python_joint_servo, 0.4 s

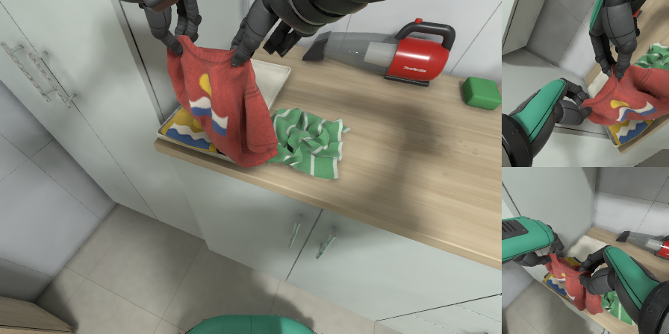R joints 110 44 -85 125 65 -70 109, 465 18 1110, 10 55 -83, 98 -17 0, 0, tips 16 44 122, 24 57 125, 6 55 123, -11 43 56, -22 42 51. L joints 102 56 -75 124 64 -72 35, 502 113 1110, 30 10 -95, -83 53 -20, 0, tips 17 -45 123, 23 -62 124, 6 -55 125, -10 -43 56, -22 -42 51. Torso joints 247. Base. Head 0 46. Camera 132 0 1291, 60 0 -80, 0 -100 0
right.servo_j([1.924, 0.761, -1.483, 2.176, 1.130, -1.217, 1.910])
right.gripper.move(0.000)
right.move_thumb(0.016, 0.044, 0.122)
right.move_index(0.024, 0.057, 0.125)
right.move_middle(0.006, 0.055, 0.123)
right.move_ring(-0.011, 0.043, 0.056)
right.move_little(-0.022, 0.042, 0.051)
left.servo_j([1.786, 0.983, -1.310, 2.166, 1.115, -1.261, 0.615])
left.gripper.move(0.000)
left.move_thumb(0.017, -0.045, 0.123)
left.move_index(0.023, -0.062, 0.124)
left.move_middle(0.006, -0.055, 0.125)
left.move_ring(-0.010, -0.043, 0.056)
left.move_little(-0.022, -0.042, 0.051)
torso.move(0.247)
base.move(0.000, 0.000, 0.000)
head.move(0.001, 0.801)

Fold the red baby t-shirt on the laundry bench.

right.move_thumb(0.017, 0.055, 0.117)
right.move_index(0.022, 0.049, 0.122)
right.move_middle(0.005, 0.050, 0.121)
right.move_ring(-0.011, 0.044, 0.055)
left.move_thumb(0.017, -0.059, 0.116)
left.move_index(0.022, -0.057, 0.122)
left.move_middle(0.006, -0.045, 0.120)
left.move_ring(-0.010, -0.043, 0.057)
